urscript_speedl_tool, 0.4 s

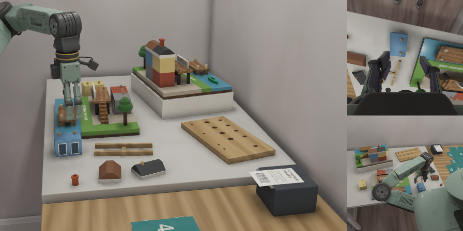R -288 521 1409, 0 100 1, -38 -1 93, 72. Base. Camera 645, 1 36 93, 100 -2 0

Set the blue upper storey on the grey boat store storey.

speedl(in_tool([0.036, -0.048, 0.079, 0.01, -0.01, 0.22]), a=5)
rq_move(101)
set_base([0.000, 0.000, 0.000])
